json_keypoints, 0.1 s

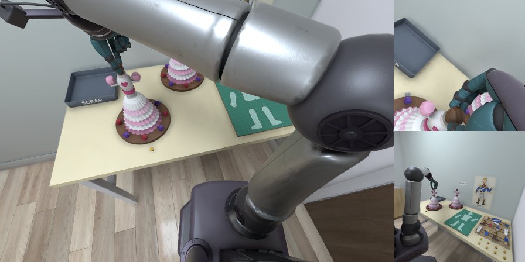R 380 385 264, 0 0 -100, 94 35 0, 18, tips 14 29 124, 24 61 125, 8 63 125, -10 41 57, -22 41 52. Base. Camera 9 157 547, 52 2 -86, 3 -100 0
{"arm": {"points": [379.6, 384.3, 383.8, 362.2, 378.0, 263.8, 397.3, 391.1, 263.8], "thumb": [13.5, 29.4, 123.9], "index": [23.9, 61.3, 125.5], "middle": [7.9, 62.6, 125.3], "ring": [-9.8, 41.3, 56.9], "little": [-21.7, 41.1, 51.6]}, "base": [0.0, 0.0, 0.000]}

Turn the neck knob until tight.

{"arm": {"points": [379.6, 384.7, 382.9, 368.8, 383.7, 262.9, 390.6, 385.8, 262.9], "thumb": [18.4, 63.3, 109.1], "index": [20.1, 41.6, 117.4], "middle": [5.7, 44.1, 116.8], "ring": [-9.8, 41.7, 56.1], "little": [-21.5, 41.4, 50.8]}, "base": [0.0, 0.1, 0.000]}
